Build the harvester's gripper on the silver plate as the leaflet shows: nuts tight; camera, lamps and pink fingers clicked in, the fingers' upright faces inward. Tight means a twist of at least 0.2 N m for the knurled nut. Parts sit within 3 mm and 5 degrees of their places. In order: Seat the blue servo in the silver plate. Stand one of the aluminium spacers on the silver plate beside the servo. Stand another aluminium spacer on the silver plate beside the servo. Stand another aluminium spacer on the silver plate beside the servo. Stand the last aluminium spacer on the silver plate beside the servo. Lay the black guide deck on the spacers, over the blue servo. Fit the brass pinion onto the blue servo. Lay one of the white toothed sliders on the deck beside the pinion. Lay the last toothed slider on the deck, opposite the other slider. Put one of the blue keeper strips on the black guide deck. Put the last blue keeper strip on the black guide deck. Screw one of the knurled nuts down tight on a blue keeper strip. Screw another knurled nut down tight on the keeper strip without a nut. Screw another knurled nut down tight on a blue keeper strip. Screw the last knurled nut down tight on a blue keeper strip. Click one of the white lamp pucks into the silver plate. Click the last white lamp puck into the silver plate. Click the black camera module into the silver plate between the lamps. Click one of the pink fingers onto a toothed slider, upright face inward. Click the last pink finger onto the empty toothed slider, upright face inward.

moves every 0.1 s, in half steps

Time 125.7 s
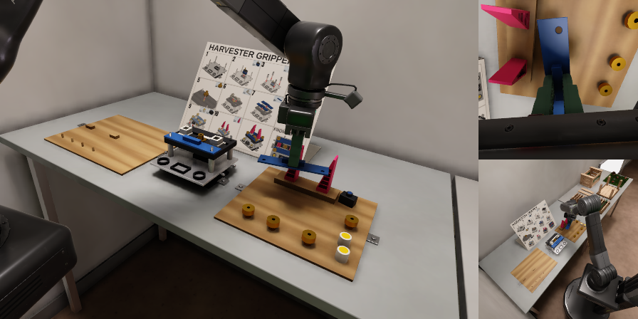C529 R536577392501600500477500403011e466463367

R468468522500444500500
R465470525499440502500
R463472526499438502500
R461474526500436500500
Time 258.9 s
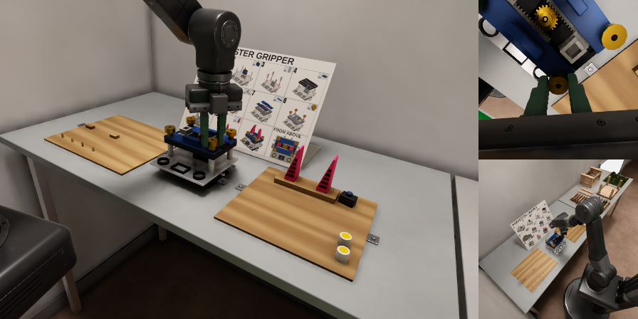C529 R493577404500600500597500525024e440449370

R498500499500612500500
R498500499500612500500
R498500499501612498500
R498500499501612498500
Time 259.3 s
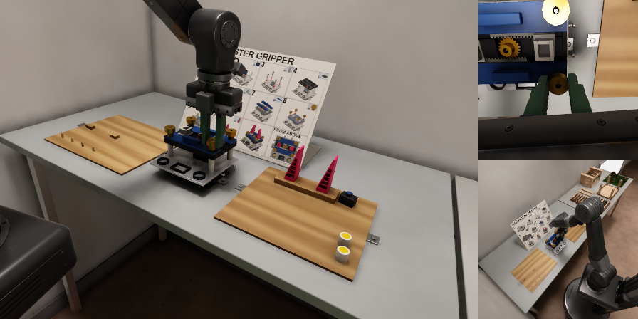C529 R493577404500600500584500445024e441449370

R498500499500612500500
R498500499500612500500
R498500499501612498500
R498500499501610498500
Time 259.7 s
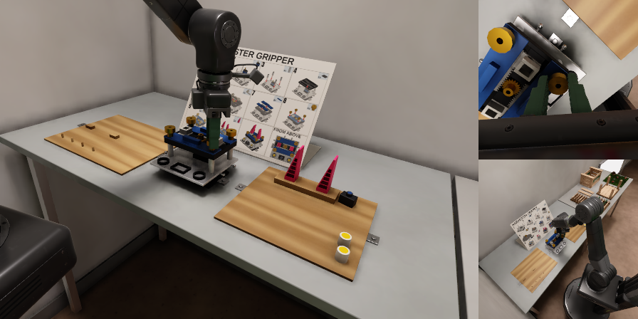C529 R493577404500600500516500401024e441449370

R498500499500610500500
R498500499500612500500
R498500499500612500500
R498498499500612500500
